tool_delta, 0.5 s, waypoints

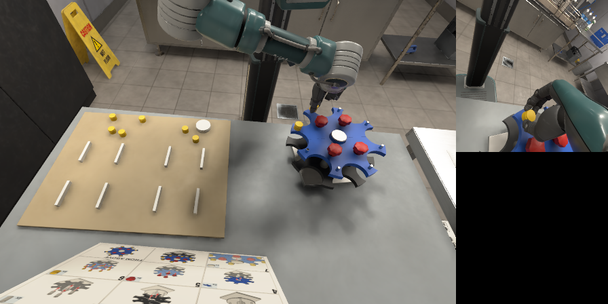R 275 452 509, 0 100 0, 48 0 88, 13, tips 15 32 124, 24 59 125, 7 61 125, -10 43 56, -22 42 51. Base. Camera 611, 3 81 59, 100 -4 0

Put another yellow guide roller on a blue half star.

R500500512500500500487t502512497i499495498m500495498r500500500l500500500 B500500500
